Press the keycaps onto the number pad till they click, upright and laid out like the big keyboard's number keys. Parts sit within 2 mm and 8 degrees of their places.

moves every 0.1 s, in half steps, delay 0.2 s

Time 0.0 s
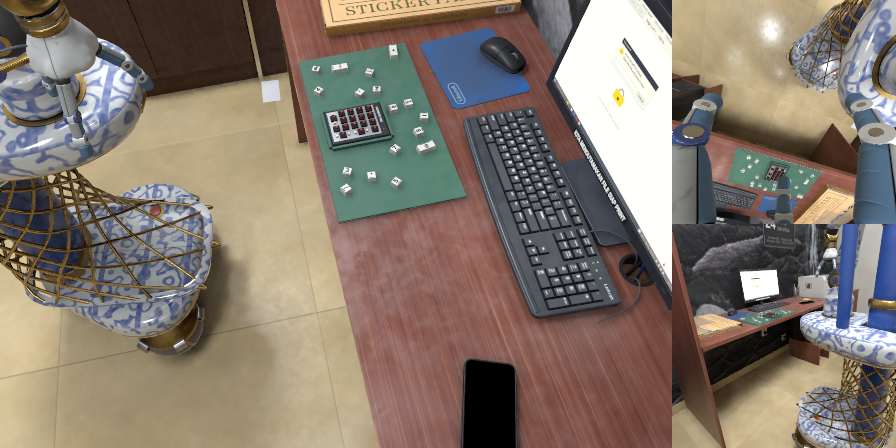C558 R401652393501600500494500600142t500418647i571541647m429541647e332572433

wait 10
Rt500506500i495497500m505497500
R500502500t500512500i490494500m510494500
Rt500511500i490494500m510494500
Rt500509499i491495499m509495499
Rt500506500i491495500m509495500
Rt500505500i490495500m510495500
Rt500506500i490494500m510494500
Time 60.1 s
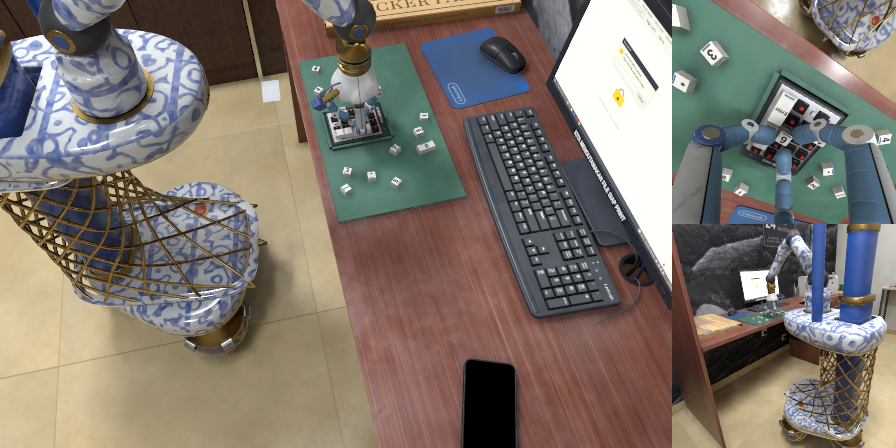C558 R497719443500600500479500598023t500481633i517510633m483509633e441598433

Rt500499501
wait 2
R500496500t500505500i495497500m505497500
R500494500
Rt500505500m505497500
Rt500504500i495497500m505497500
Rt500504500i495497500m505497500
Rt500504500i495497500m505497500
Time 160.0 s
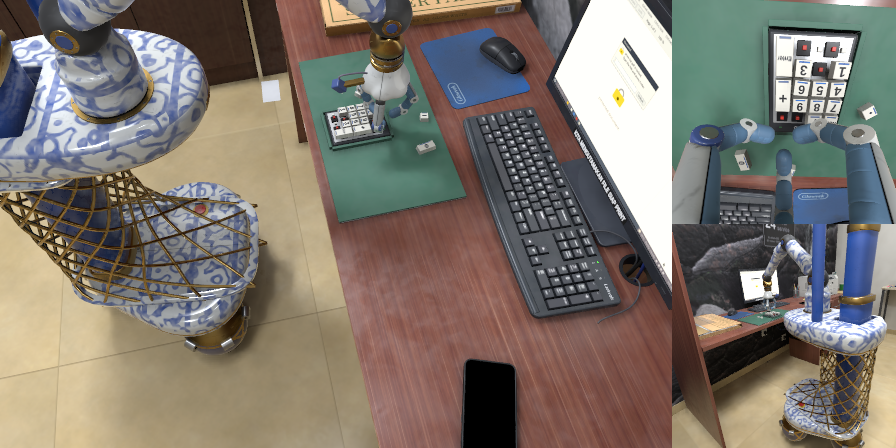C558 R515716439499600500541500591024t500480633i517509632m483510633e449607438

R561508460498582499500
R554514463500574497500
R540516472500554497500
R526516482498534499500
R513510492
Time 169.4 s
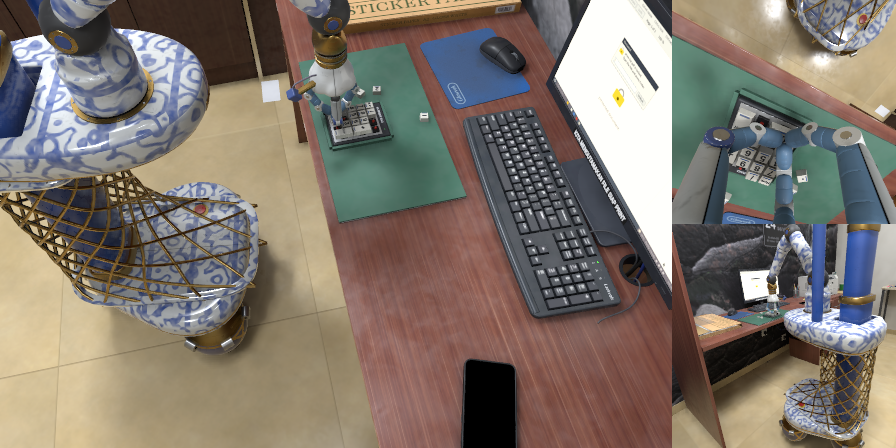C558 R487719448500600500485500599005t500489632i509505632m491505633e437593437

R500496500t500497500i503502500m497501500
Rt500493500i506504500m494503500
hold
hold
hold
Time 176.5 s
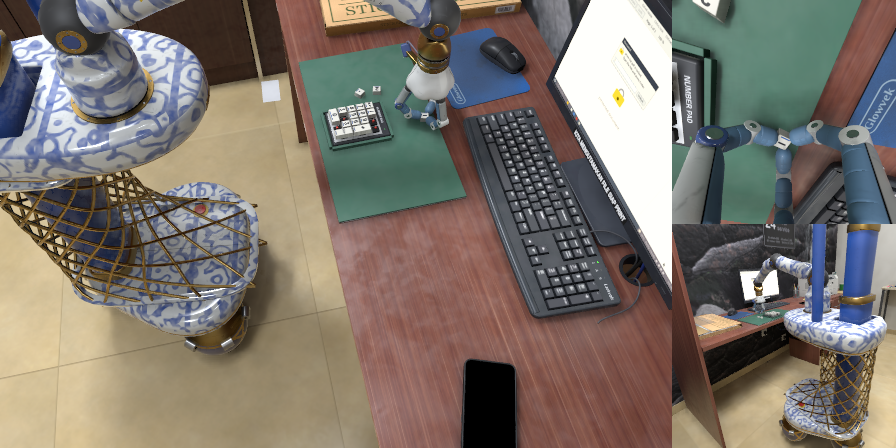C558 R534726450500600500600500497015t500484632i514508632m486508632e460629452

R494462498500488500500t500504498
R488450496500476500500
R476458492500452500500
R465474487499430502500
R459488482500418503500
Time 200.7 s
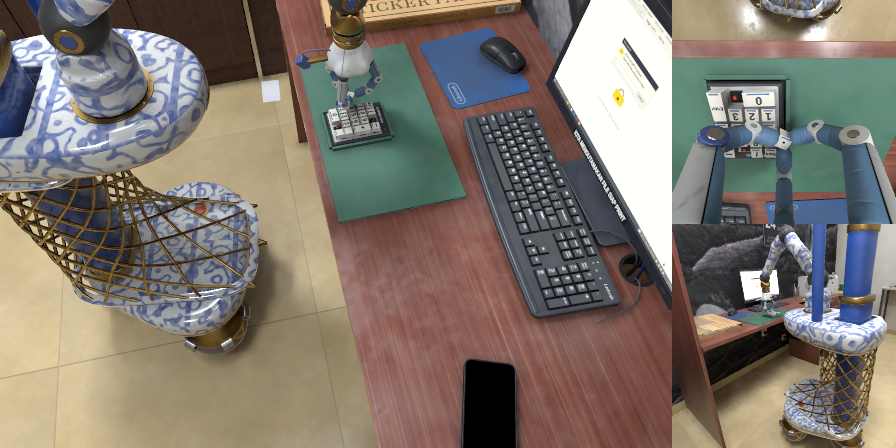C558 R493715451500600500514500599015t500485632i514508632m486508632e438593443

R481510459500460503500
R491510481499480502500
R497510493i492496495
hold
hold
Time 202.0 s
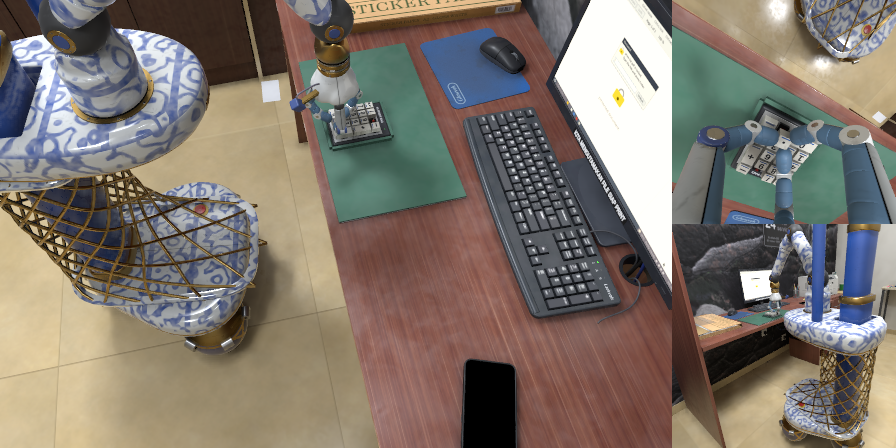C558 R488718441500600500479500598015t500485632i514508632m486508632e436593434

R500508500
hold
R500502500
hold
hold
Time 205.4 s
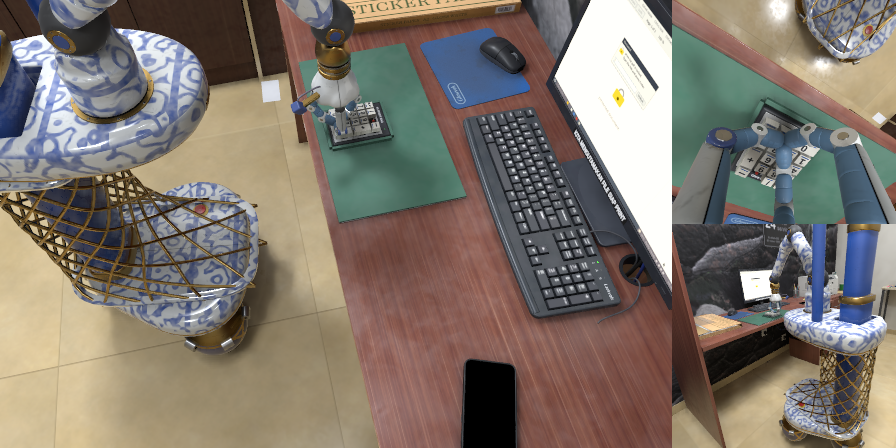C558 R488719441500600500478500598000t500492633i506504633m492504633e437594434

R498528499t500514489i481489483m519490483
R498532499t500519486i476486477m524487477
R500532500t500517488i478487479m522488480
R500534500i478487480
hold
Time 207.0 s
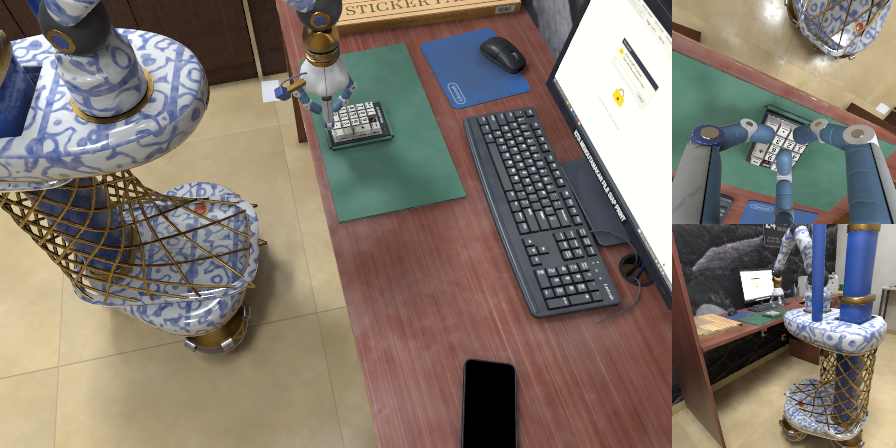C558 R481705436501600500493500600023t500480633i517510633m483510633e423583434

R421450442500524503500
R414450438499524502500
R410454437499522502500
R416460439502520501500
R435470453500514503500
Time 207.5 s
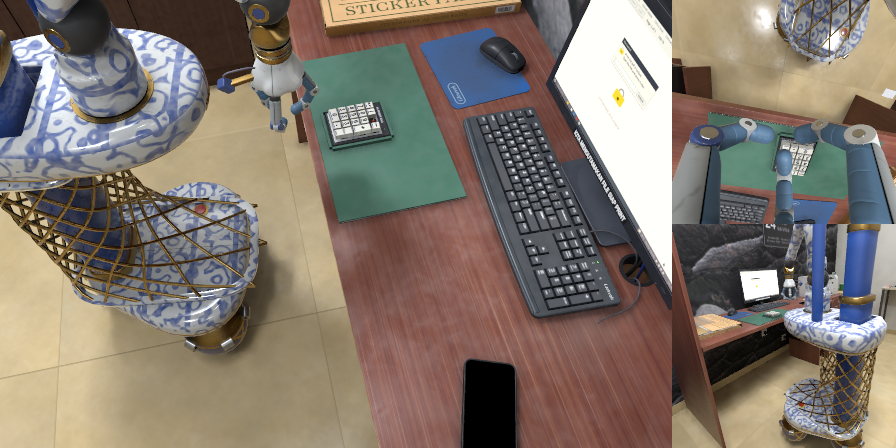C558 R461691421501600500515500599024t500480633i518510633m483510633e400573436

R458482469499510502500
R482492484
R495498494
hold
hold
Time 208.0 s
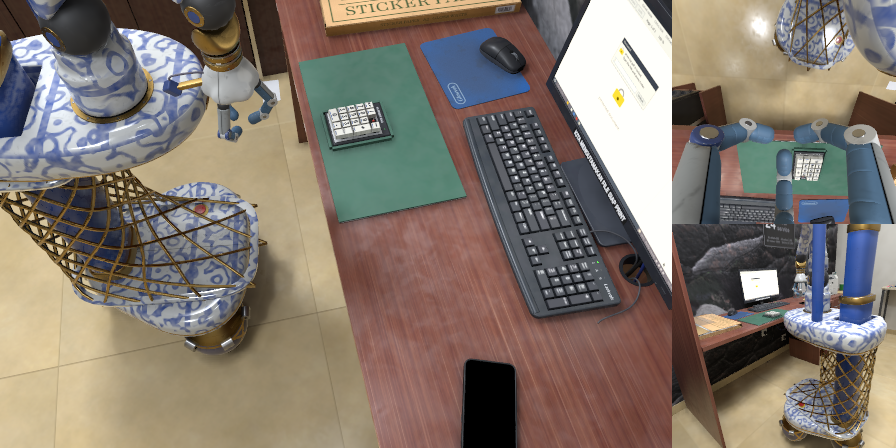C558 R448686412501600500525500597024t500480633i518510633m483510633e391571438

hold
R502500497500512500500
R505500494500530500500
R505500489500560500500
R509500484500586500500
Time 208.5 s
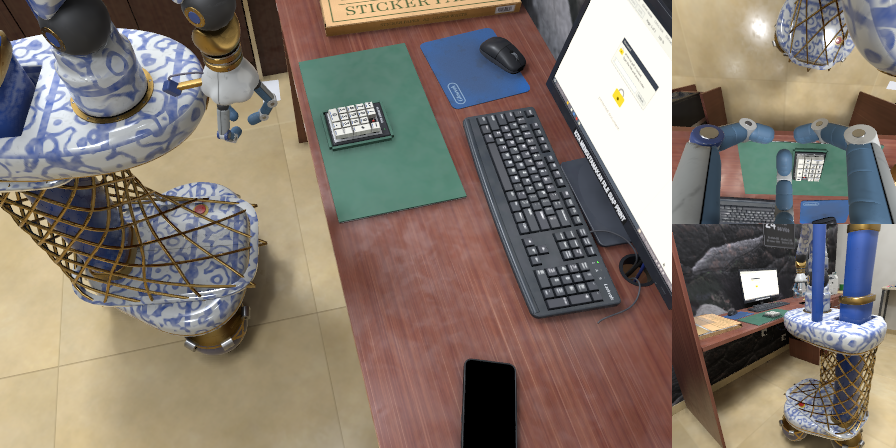C558 R449686412500600500531500595024t500480633i518510633m483510633e392571438

R512500479500600500500
R512500479500606500500
R512500479499610502500
R512500479499612502500
R512500479500612500500
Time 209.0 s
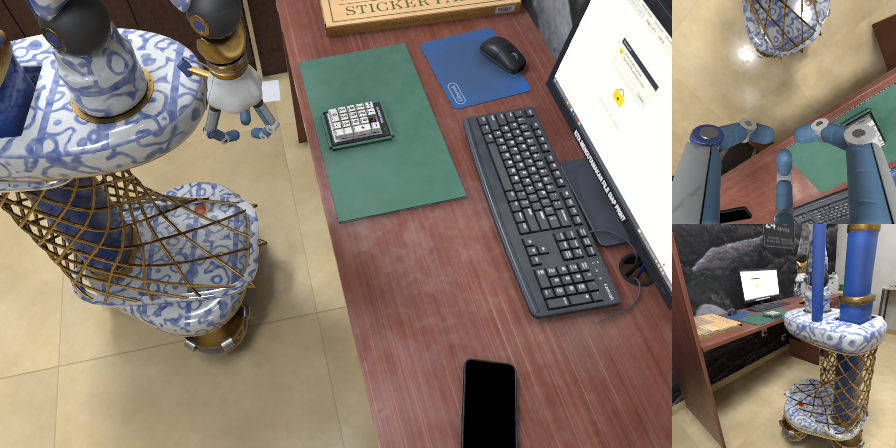C558 R451686407500600500592500540024t500480633i518510633m483510633e396572436

R512500479498610499500
R511500478498610499500
R511500478498610499500
R512498479500606500500
R511498481500596500500
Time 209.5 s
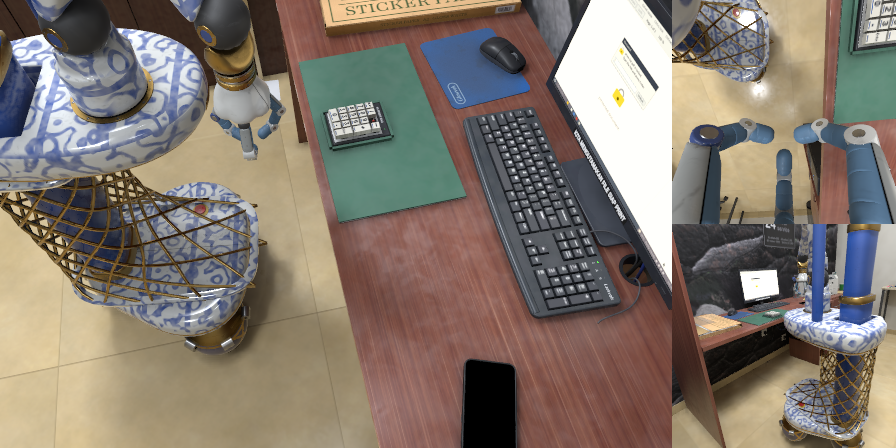C558 R455686401500600500581500441024t500480633i518510633m483510633e400573434

R507500487500570500500
R503500492498544499500
R502500497498522499500
hold
hold
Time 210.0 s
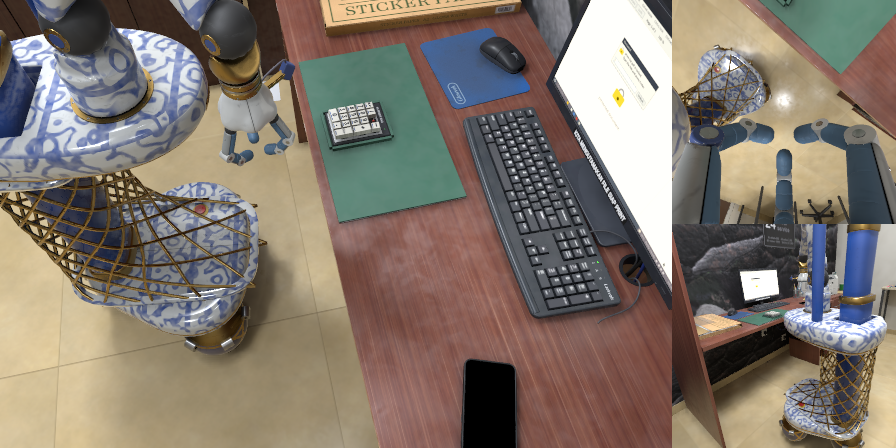C558 R457686398500600500527500404024t500480633i518510633m483510633e403574433

hold
hold
R496500485500502500500
R492500467500504500500
R484500437502508501500
R475500412500512500500
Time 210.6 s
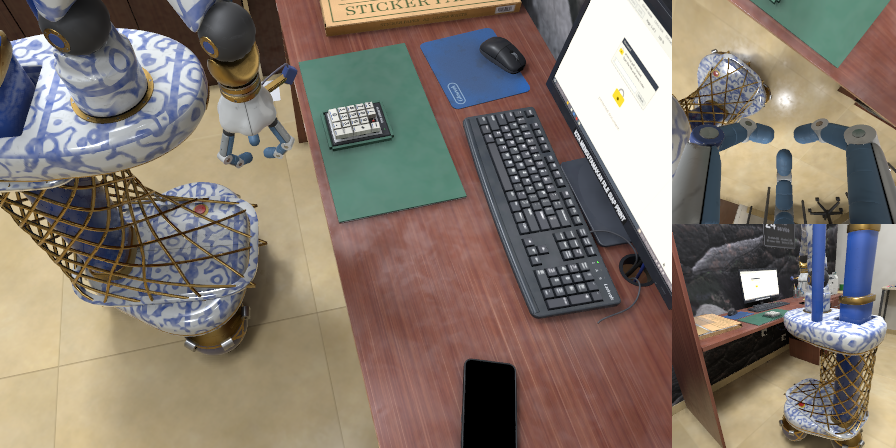C558 R456686394500600500525500403024t500480633i518510633m483510633e403574432

R464500397500516500500
R456500397499518502500
R450500399499518502500
R444500403498516499500
R438500408498516499500
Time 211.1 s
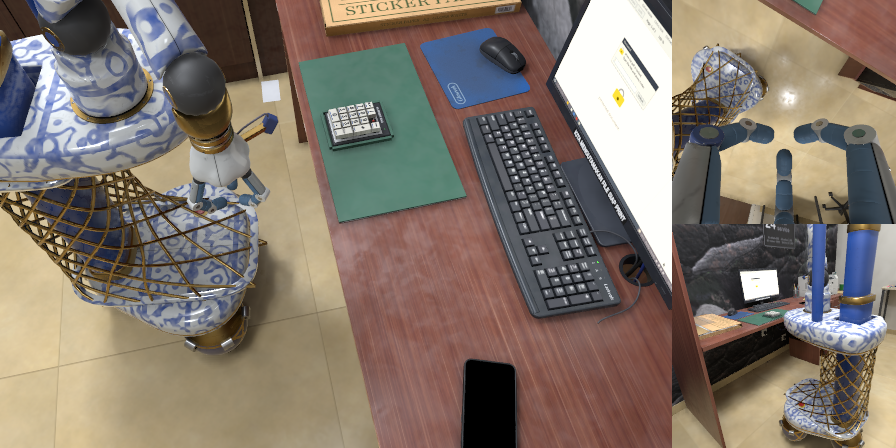C558 R446686368500600501511501401024t500480633i518510633m483510633e407578423

R430500412497516500500
R424500418499518502500
R418498423499518502500
R412500427498518499500
R408500433498516499500
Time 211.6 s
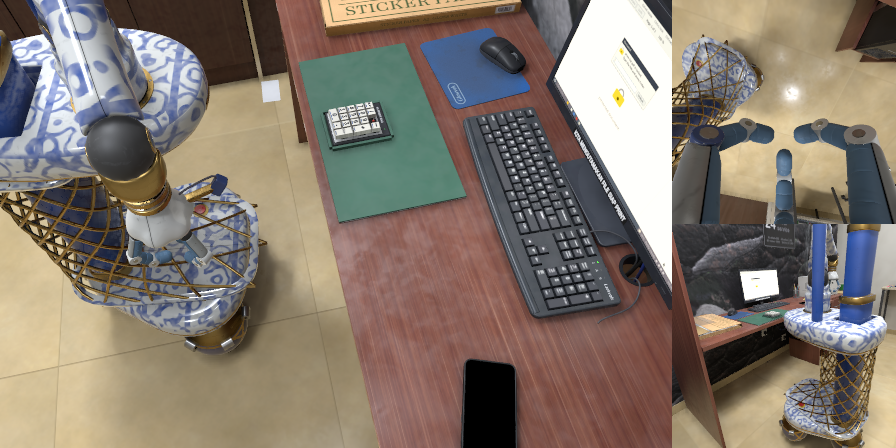C558 R427686345500600501495501400024t500480633i518510633m483510633e406581411

R405500441499516502500
R410500450499514502500
R433498463499510502500
R456500478500508500500
R480500490
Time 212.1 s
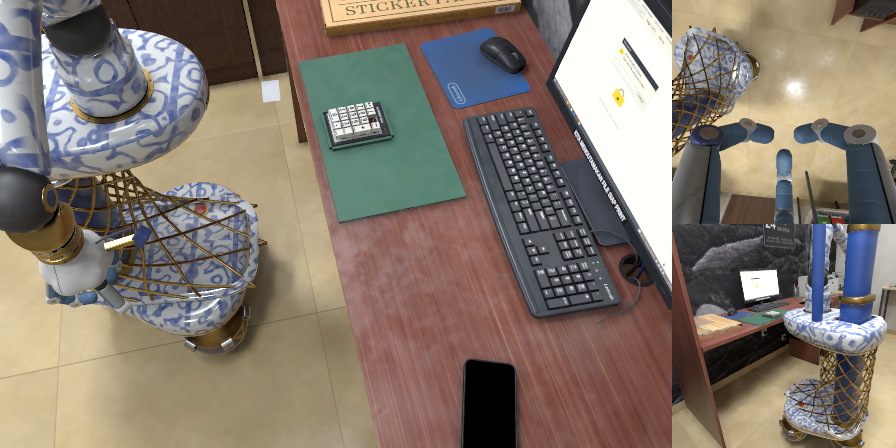C558 R403686330500600500482500402024t500480633i518510633m483510633e401585402

hold
hold
hold
hold
hold
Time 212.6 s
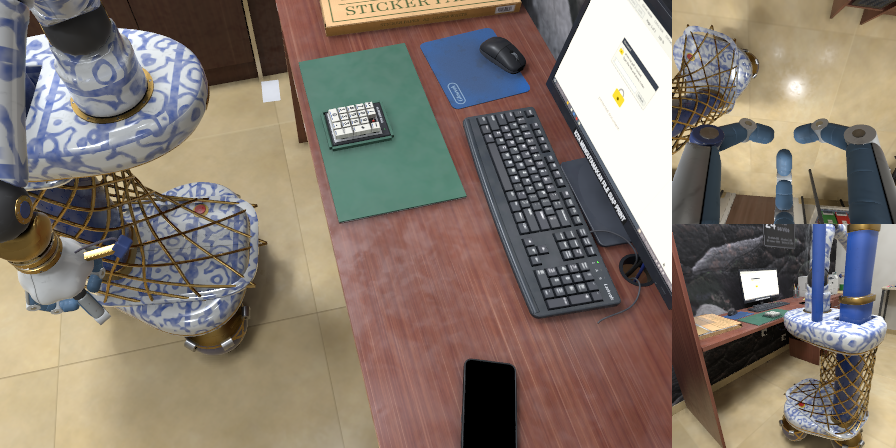C558 R401686329500600500480500402024t500480633i518510633m483510633e400585401

B495500500
B487500500
B476500500
B467500500
B458500500
B451500500
B445500501
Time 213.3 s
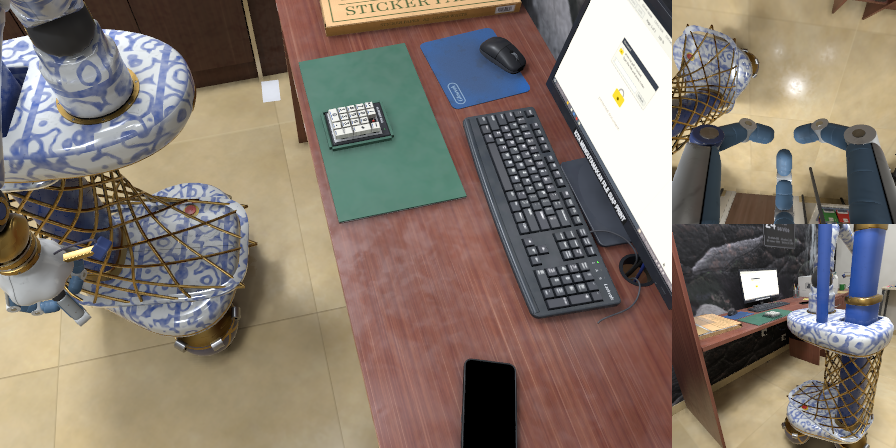C558 R390686328500600500480500402024t500480633i518510633m483510633e386585400

B439500501
B435500500
B432499500
B431499500
B431500501
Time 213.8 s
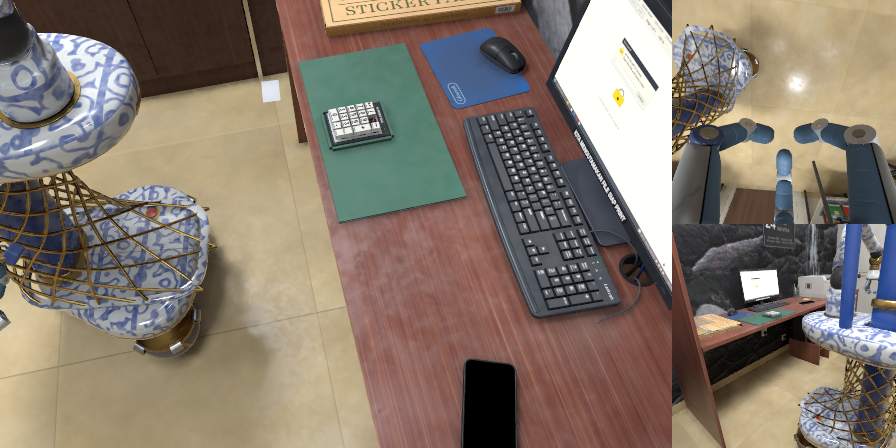C558 R358686326500600500480500402024t500480633i518510633m483510633e353585398

B432500501
B435500500
B439500500
B445500500
B452500501
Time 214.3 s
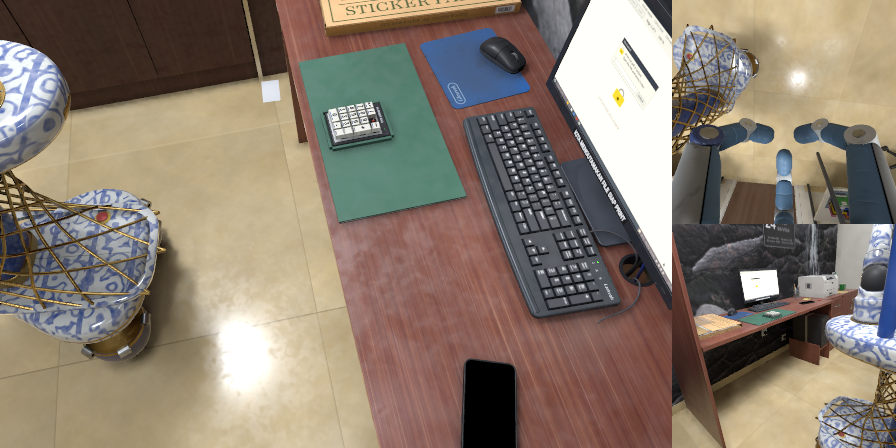C558 R322686324500600500480500402024t500480633i518510633m483510633e318585395

B460500500
B468500500
B477500500
B487500500
hold
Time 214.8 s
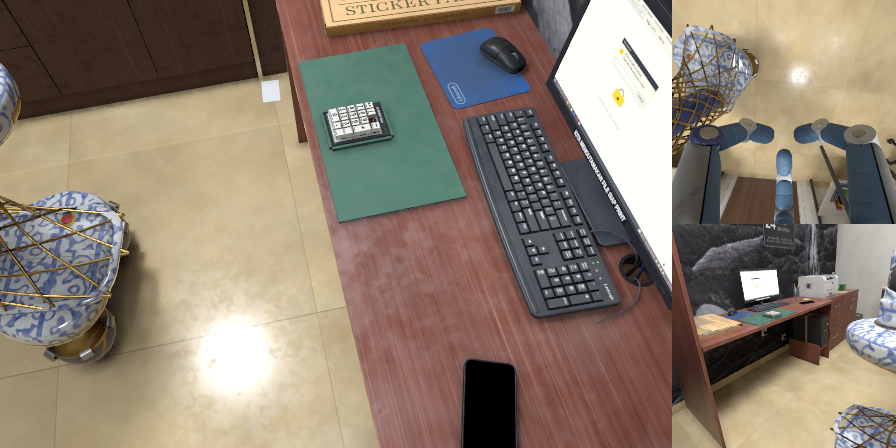C558 R299686322500600500480500402024t500480633i518510633m483510633e298585394

hold
hold
hold
R518500503
R541500508499502502500
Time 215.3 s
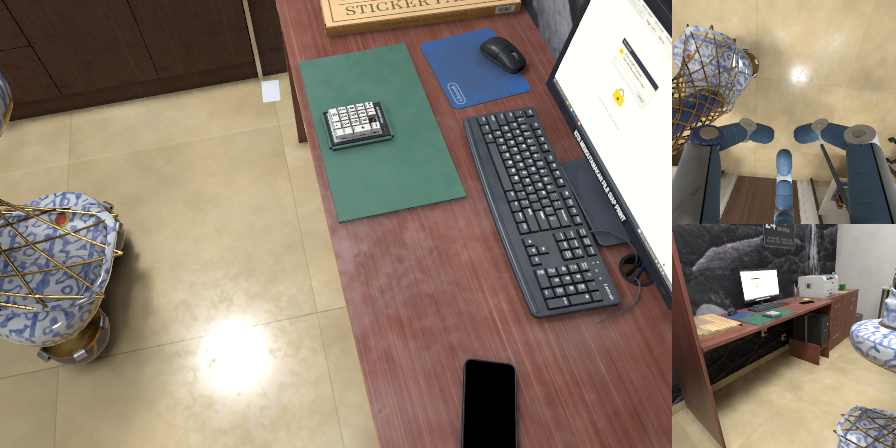C558 R298686322500600500480500402024t500480633i518510633m483510633e297585394

R575500515499504502500
R604498521500504500500
R622500529500504500500
R627500536500506500500
R623500542500506500500
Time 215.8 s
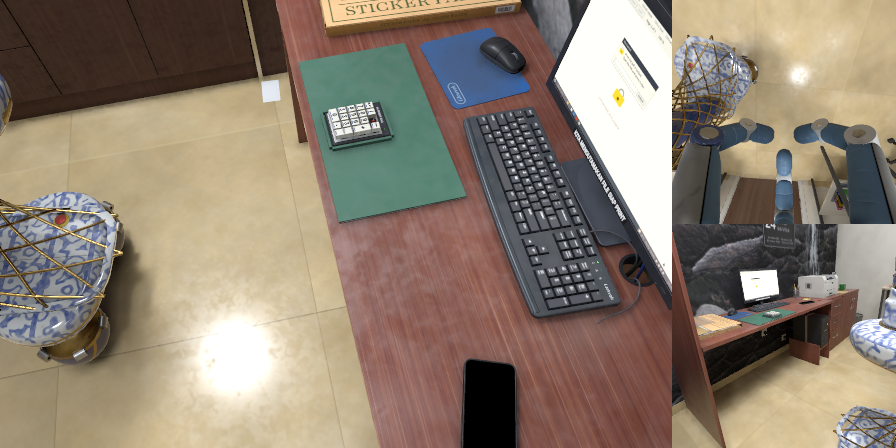C558 R316686326500600500478500402024t500480633i518510633m483510633e305586398

R619500547500506500500
R614500553500506497500
R611500558500506497500
R605498564500506500500
R602498567500504500500
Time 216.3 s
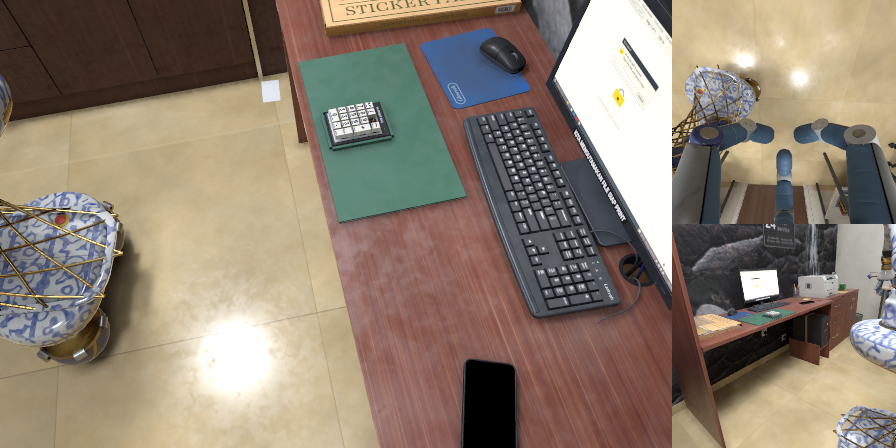C558 R348686338500600500472500404024t500480633i518510633m483510633e317588405

R598500573501504498500
R593500580501506498500
R587500585500506500500
R583500590498506499500
R578500596500506497500
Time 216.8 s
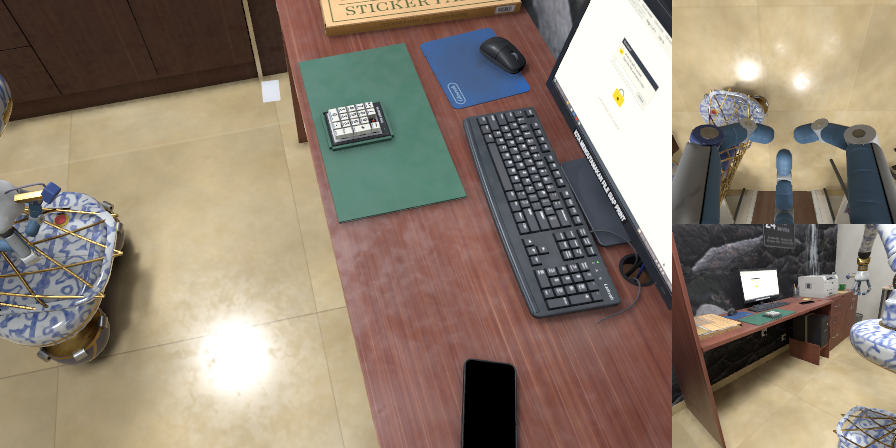C558 R375686358499600500467500405024t500480633i518510633m483510633e326591414

R573498600501506498500
R570500605500506500500
R566500610500504500500
R561500616501504498500
R557500623501506498500
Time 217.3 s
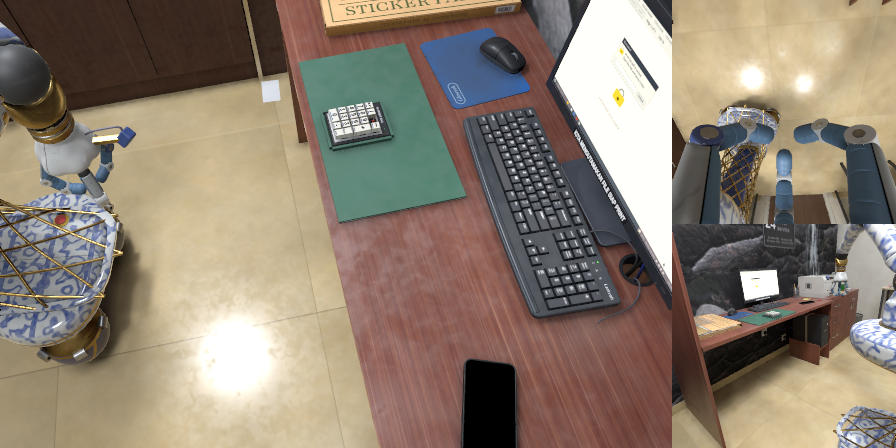C558 R395686385499600499462499407024t500480633i518510633m483510633e332593427

R550500628500506500500
R547500633500506500500
R542500629
R535498622501504498500
R522498592
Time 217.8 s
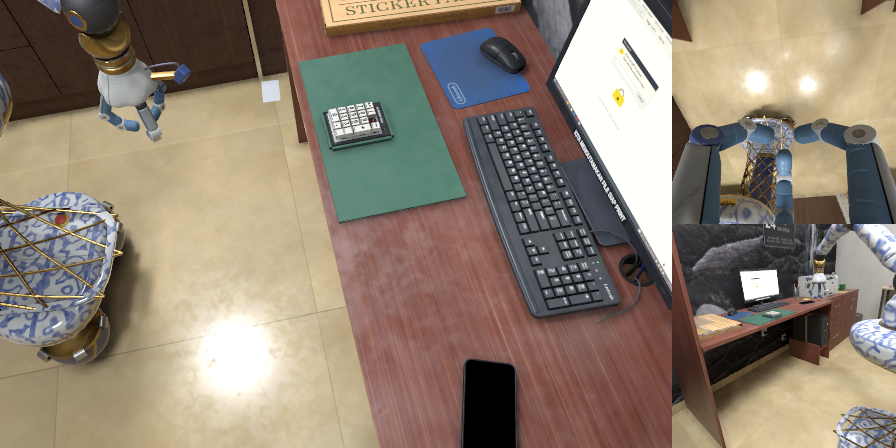C558 R410686419500600499457499409024t500480633i518510633m483510633e337596442

R512500558500502500500
R507500525
R503500507
R500500500
hold
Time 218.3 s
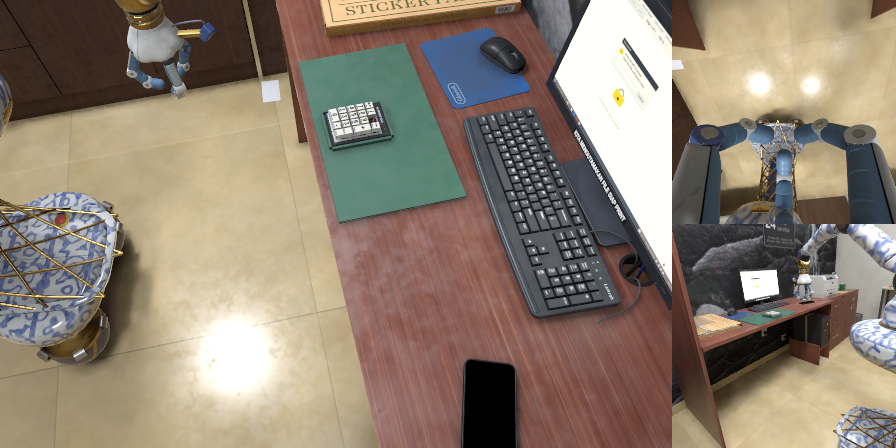C558 R414686437500600499456499410024t500480633i518510633m483510633e338598448

hold
R497498498500488500500
R492498497501470498500
R488500496501444498500
R484500495501420498500
R480500493501404498500
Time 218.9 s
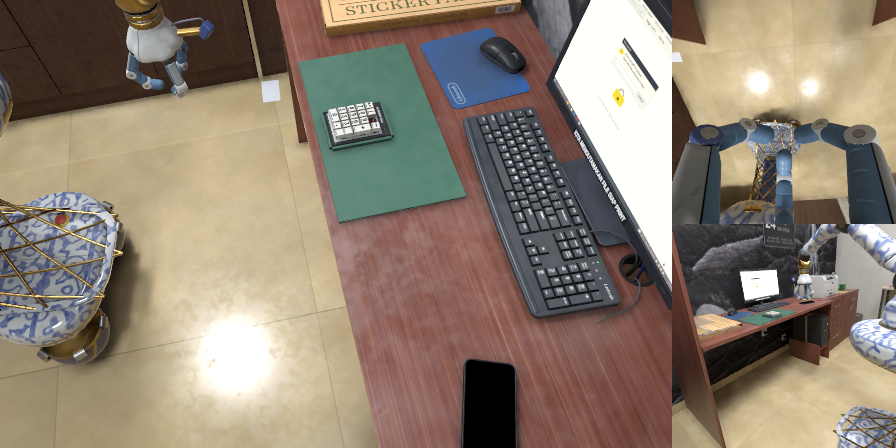C558 R413686437500600500470500405024t500480633i518510633m483510633e336596447

R479498492500396497500
R476500492499394494500
R476500492499394492500
R477498494497394490500
R477498494495394489500
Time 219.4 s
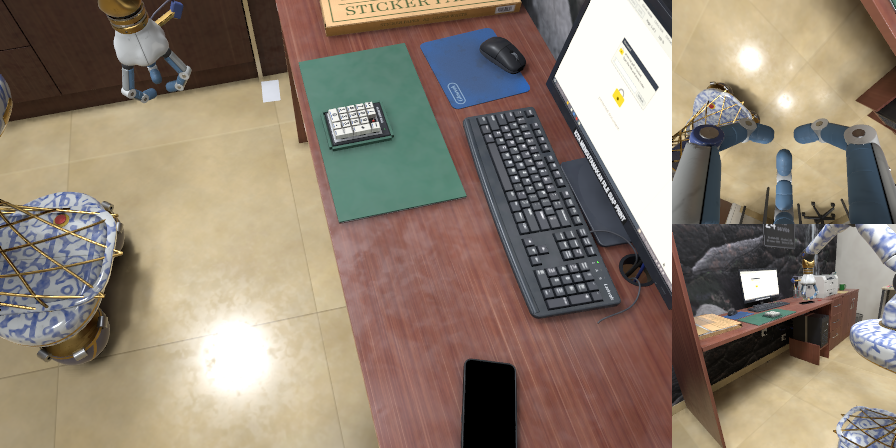C558 R408686435504600501558498418024t500480633i518510633m483510633e330590440

R477500494494394488500
R477500491491396486500
R477500491489396485500
R476500492486396482500
R476500492484396478500
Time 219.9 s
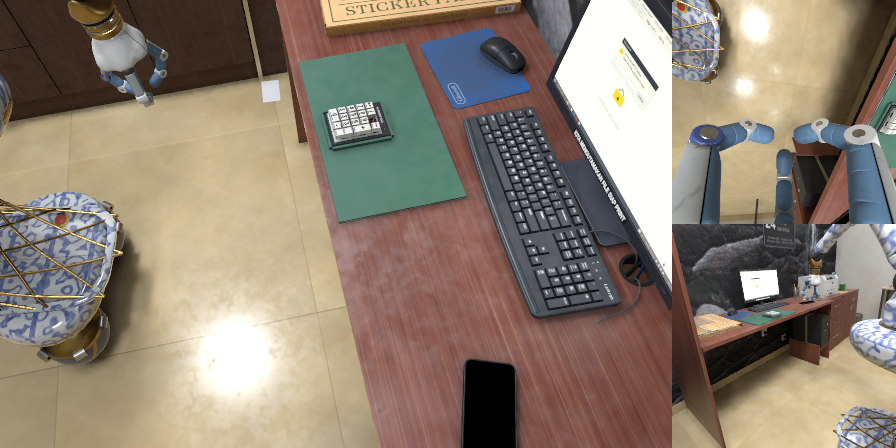C558 R402686433515599503599485503024t500480633i518510633m483510633e321583432

R476500492482398477500
R477500494478402476500
R479500495478412476500
R484500495481434481500
R491498496488460489500
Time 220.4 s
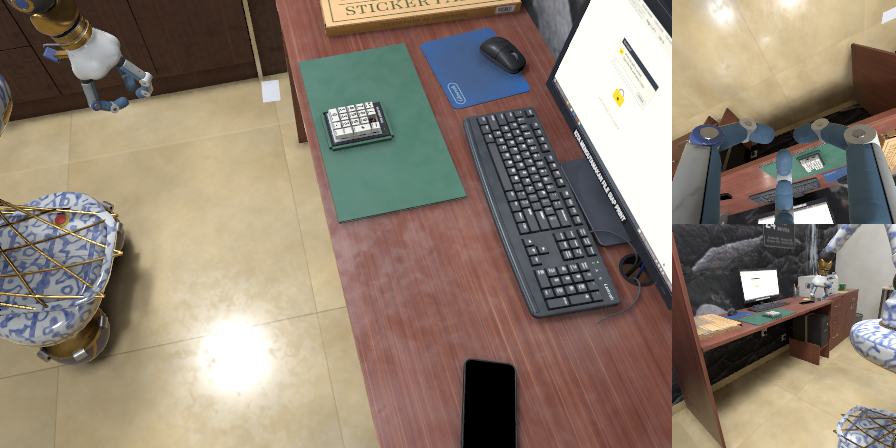C558 R396686431531595506551477583024t500480633i518510633m483510633e310578426

R496500499494482495500
R500500500498494499500
hold
hold
hold
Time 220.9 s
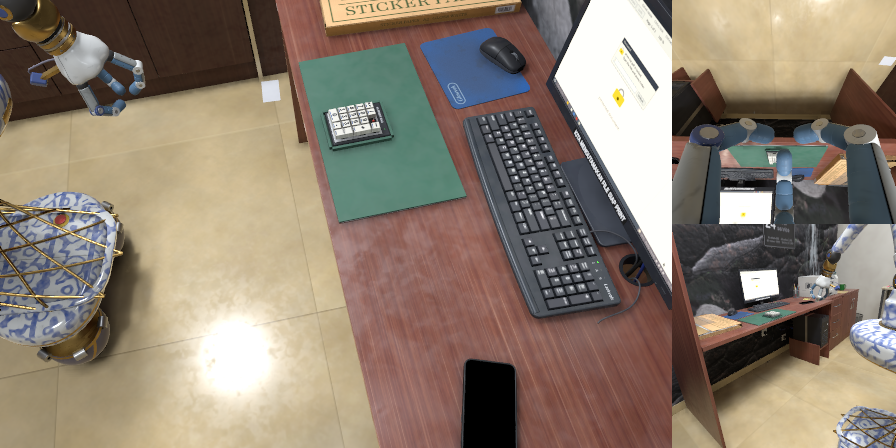C558 R394686431537593508526482595024t500480633i518510633m483510633e308577424

hold
R500502500
R500508500e499510494
R500516500e496518495
R498522499e497524498
R500528500e497528500
R500536500e500536500
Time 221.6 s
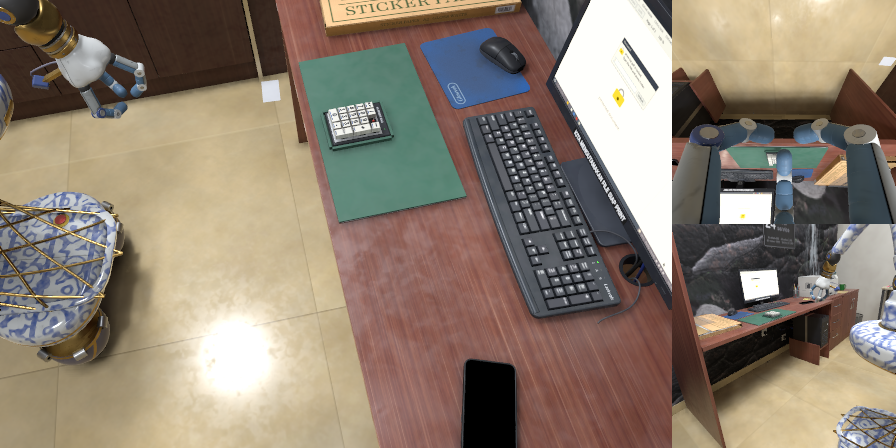C558 R395688431537593508526481595024t500480633i518510633m483510633e307581423

R500540500e500540500
R500546500e503542500
R500552500e506544499
R500548500e503544500
R500544500e500542500
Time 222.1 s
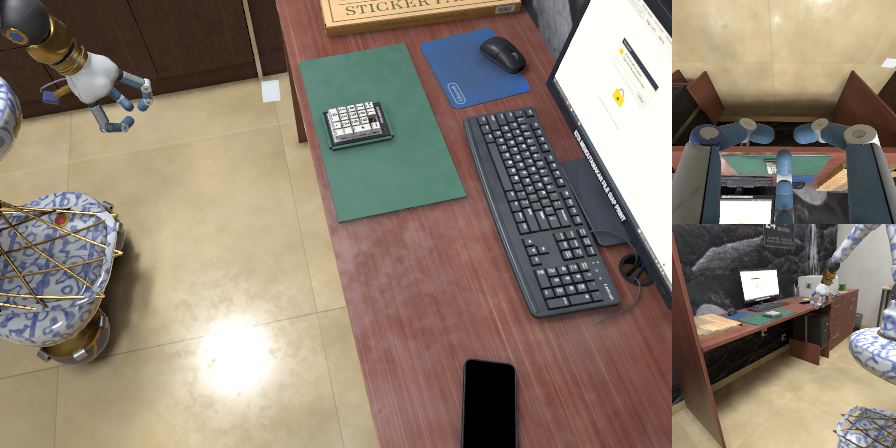C558 R394699431537593508526481595024t500480633i518510633m483510633e308592423

R500540500e498542499
R500542500e500542500
R500542500e500542500
R499544502e500542500
R500540500e497542500
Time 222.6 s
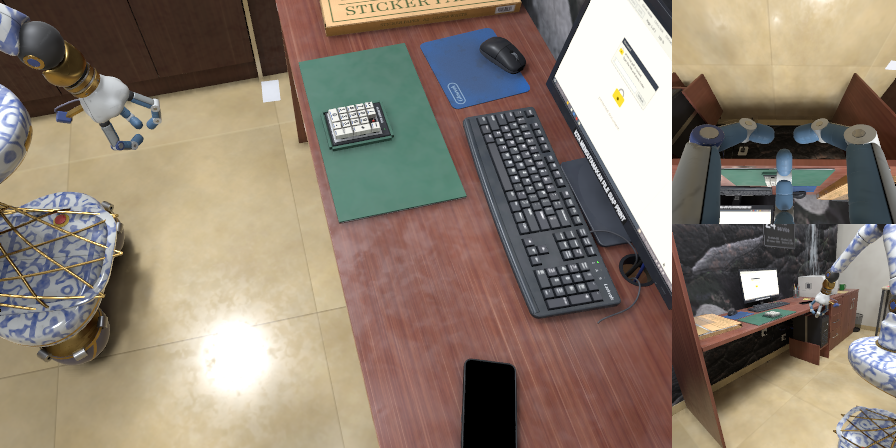C558 R395712431537593508526481595024t500480633i518510633m483510633e309603423

R500540500e497542500
R500542500e500542500
R500542500e500542500
R500544500e500542500
R498542499e500542500
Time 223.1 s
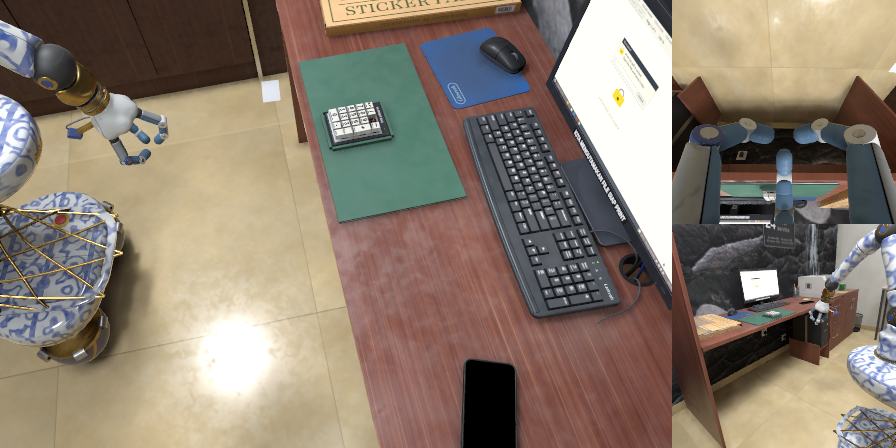C558 R395723431537593508526481595024t500480633i518510633m483510633e308615423

R500540500e498540499
R500538500e497540500
R500544500e500542500
R500542500e500542500
R500540500e500540500
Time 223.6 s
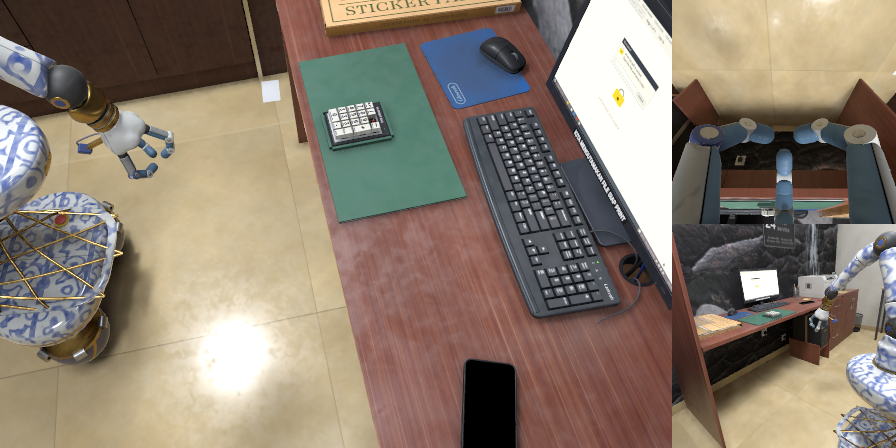C558 R394734431537593508526481595024t500480633i518510633m483510633e309626423

R500538500e499540502
R500540500e499540502
R500540500e497540500
R500542500e498542499
R500544500e500544500
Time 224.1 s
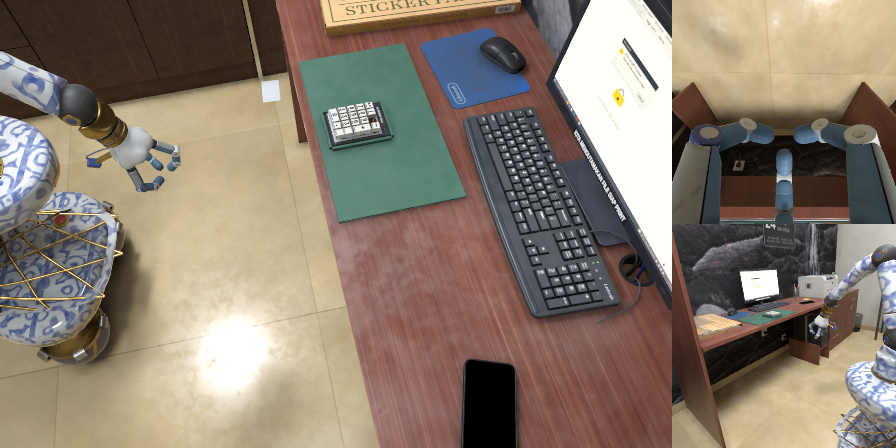C558 R394745431537593508526481595024t500480633i518510633m483510633e308637423

R500544500e500544500
R500540500e498542499
R500540500e498542499
R500542500e499542502
R500544500e500542500
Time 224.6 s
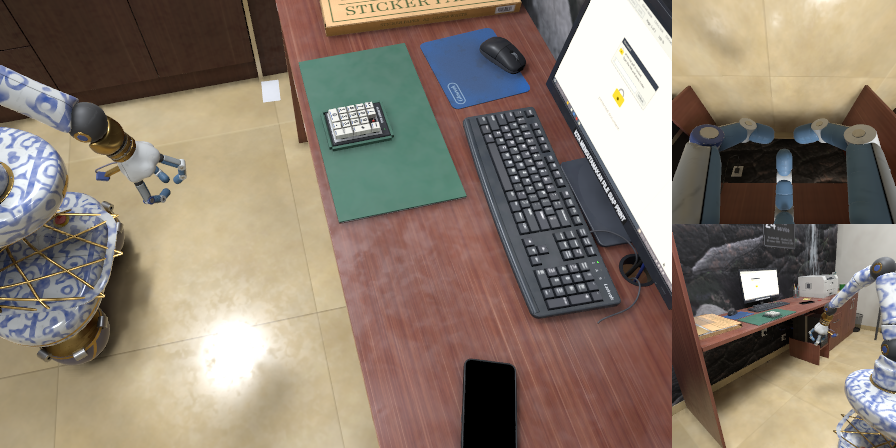C558 R394757431537593508526481595024t500480633i518510633m483510633e308649423

R500542500e500542500
R500542500e500542500
R500542500e500542500
R500542500e500542500
R500540500e497540500
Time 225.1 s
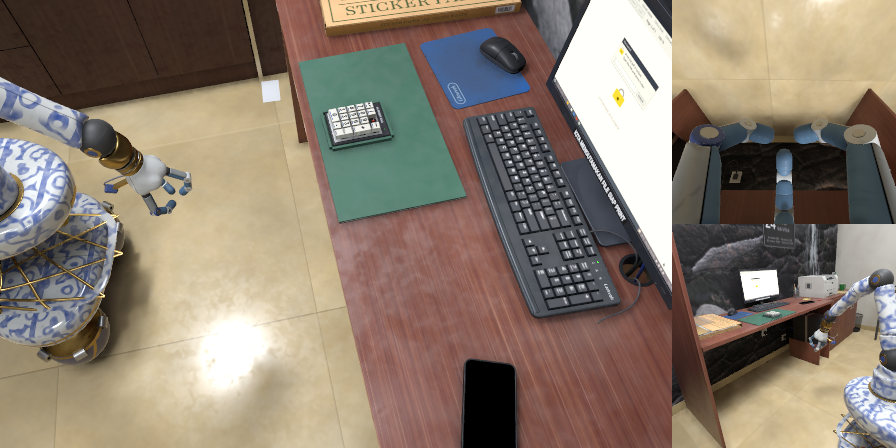C558 R395769431537593508526481595024t500480633i518510633m483510633e308660423

R500540500e497542500
R500542500e497542500
R500540500e497542500
R500534500e494540501
R500526500e493532503
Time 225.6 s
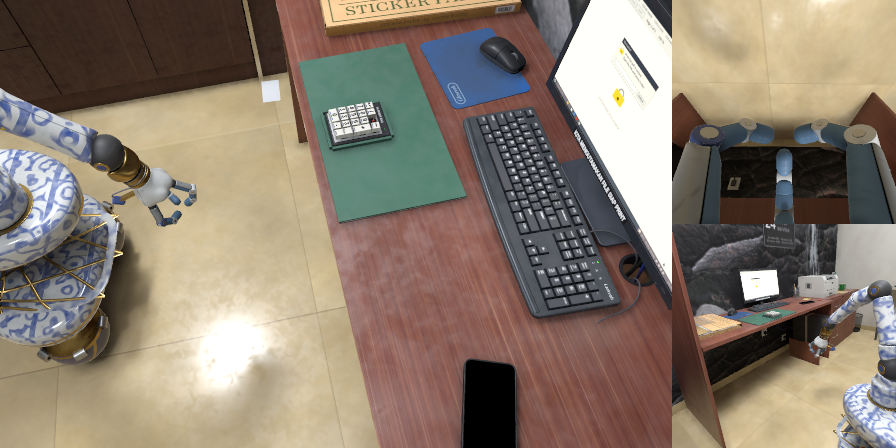C558 R394780431537593508526481595024t500480633i518510633m483510633e308672423

R500520500e496524502
R500514500e500514500
hold
hold
hold
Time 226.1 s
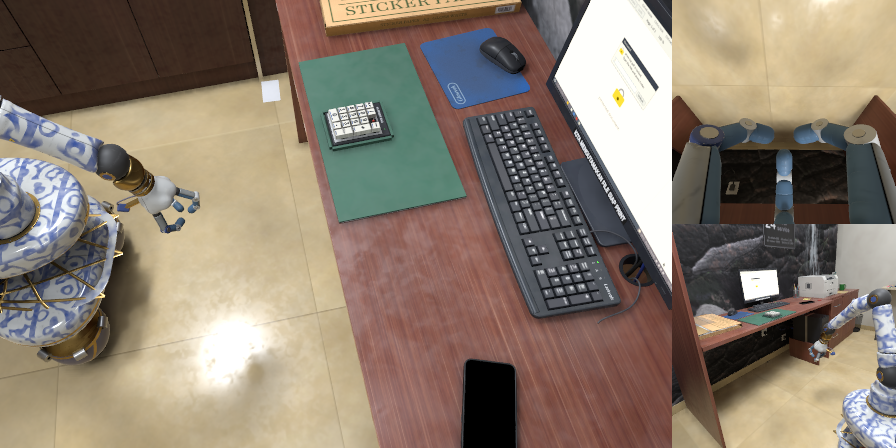C558 R394786431537593508526481595024t500480633i518510633m483510633e307677423

R500508500e500506500
R500520500e500520500
R500536500e500534500
R500548500e503544500
R500554500e505546496
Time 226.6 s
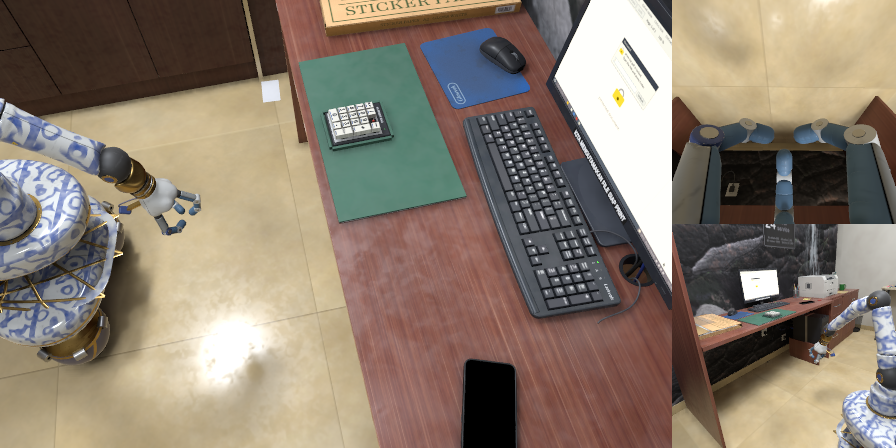C558 R394790431537593508526481595024t500480633i518510633m483510633e308681423

R500548500e502544497
R500542500e500542500
R500536500e496540502
R500526500e492536504
hold
